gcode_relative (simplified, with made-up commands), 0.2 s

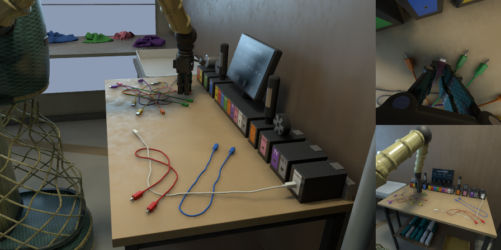R 746 -32 35, -1 1 -100, -42 -91 0, 16. Base. Camera 564 -1401 523, 13 89 -43, 99 -13 2

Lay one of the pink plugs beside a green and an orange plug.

G91 G1 X2.3 Y-2.6 Z-10.8 A-0.4 B0.3 C0.1 S27.0
